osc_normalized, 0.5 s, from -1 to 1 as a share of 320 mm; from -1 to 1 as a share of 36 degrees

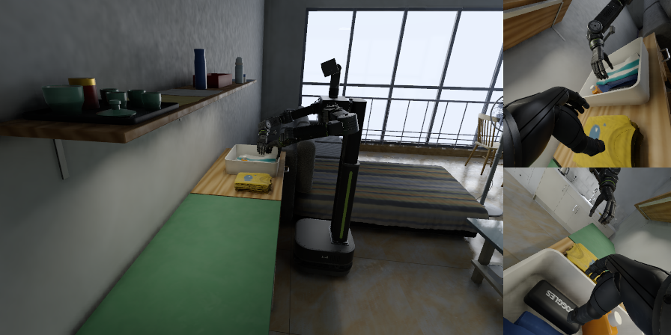R 485 149 934, 0 18 -98, -3 98 18, 66, tips 12 0 105, 18 79 106, 4 79 105, -11 79 102, -23 79 90. L 396 399 1001, 18 -18 -97, -69 68 -26, 58, tips 12 -4 104, 18 -75 105, 3 -75 105, -11 -75 102, -23 -76 92. Base. Camera 279 1964 1500, 15 -93 -35, -99 -16 2

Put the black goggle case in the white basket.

[-0.063, -0.247, 0.164, 0.070, -0.007, -0.293, -1.00, 0.000, -0.014, -0.003, 0.000, 0.015, -0.003, 0.000, 0.020, 0.000, 0.000, 0.019, 0.001, 0.000, 0.014, -0.007, -0.027, -0.007, 0.012, -0.015, -0.017, 0.022, -1.00, 0.003, 0.029, -0.003, 0.000, -0.029, -0.003, 0.000, -0.030, 0.000, 0.000, -0.030, 0.001, -0.003, -0.028, -0.014, 0.000, 0.000, 0.000]
